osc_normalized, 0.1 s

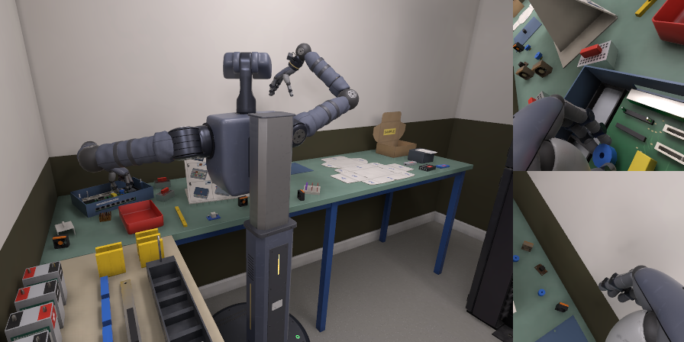R 358 -379 462, 0 0 -100, 91 42 0, 96, tips 15 -12 123, 21 106 124, 4 106 125, -13 107 122, -28 104 102. L 525 389 42, 1 -1 -100, 29 96 0, 17, tips 16 -31 124, 25 -62 125, 6 -63 125, -10 -42 56, -22 -42 51. Base. Camera -876 536 547, 81 -51 -31, -53 -85 1

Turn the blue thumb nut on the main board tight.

[0.000, 0.000, 0.000, 0.000, 0.000, 0.000, -1.00, 0.000, 0.000, 0.000, 0.000, 0.000, 0.000, 0.000, 0.000, 0.000, 0.000, 0.000, 0.000, 0.000, 0.000, 0.000, 0.002, 0.001, -0.001, 0.003, -0.009, -0.331, 0.96, 0.000, 0.000, 0.000, 0.000, 0.000, 0.000, 0.000, 0.000, 0.000, 0.000, 0.000, 0.000, 0.000, 0.000, 0.000, 0.000, 0.000, 0.000]
